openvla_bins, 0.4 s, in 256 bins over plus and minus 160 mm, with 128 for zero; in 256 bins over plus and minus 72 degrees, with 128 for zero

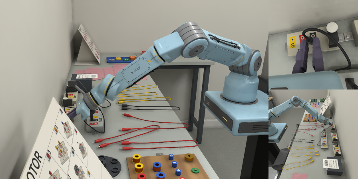R -245 100 1018, -83 55 8, -13 -33 94, 11. Base. Camera 511, 2 -94 -33

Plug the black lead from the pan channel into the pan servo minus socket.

115 138 130 128 128 128 0 128 128 128
